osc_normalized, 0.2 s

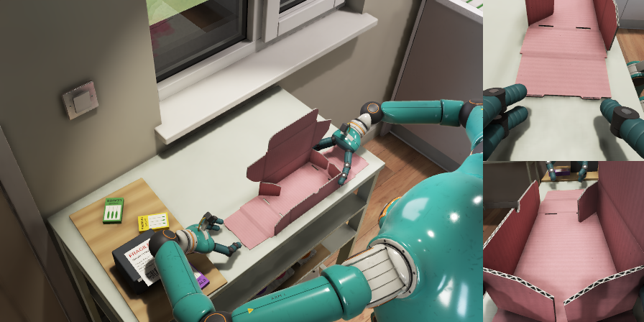R 461 -89 49, -4 93 -36, 100 4 -1, 126, tips 0 -77 144, 12 71 147, -12 71 148. L 465 286 38, -2 -81 -58, -100 3 0, 68, tips 0 43 146, 12 -42 147, -12 -41 147. Base. Camera -142 800 1242, 49 -45 -75, -66 -75 2

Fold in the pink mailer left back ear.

[0.000, 0.003, -0.010, -0.009, -0.001, 0.000, -0.84, 0.000, 0.000, 0.000, 0.000, 0.000, 0.000, 0.000, 0.000, 0.000, -0.044, -0.011, 0.005, -0.085, 0.012, -0.013, -0.26, 0.000, 0.000, 0.000, 0.000, 0.000, 0.000, 0.000, 0.000, 0.000, 0.000, 0.000, 0.000]
